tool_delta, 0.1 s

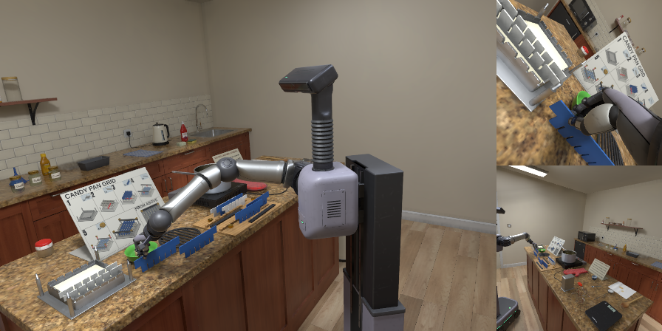R -418 591 1085, -9 99 14, -81 -15 56, 0, tips 12 34 104, 19 44 105, 5 44 105, -8 36 47. Base. Camera 657, -2 26 97, 100 8 0

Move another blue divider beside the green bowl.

R500499504500500500500t504529484i496484492m499485490r500500500 B500500500
